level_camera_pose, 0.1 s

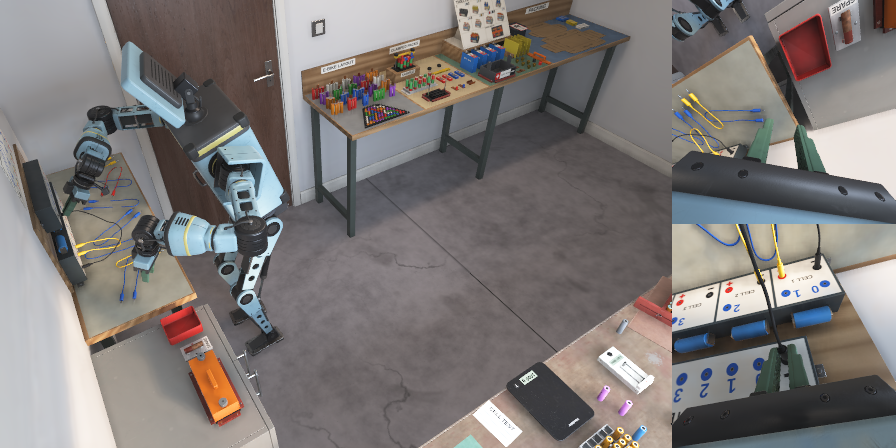R -1017 1191 1376, -58 73 -36, 53 0 -85, 12. L -629 1199 1068, -26 97 3, -11 0 -99, 30. Base. Camera 1432, -1 68 73, 100 2 0
R246798594442573464553500415012 L343800517474597503489500401030 B500500500

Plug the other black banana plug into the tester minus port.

R245798594442573464553500415000
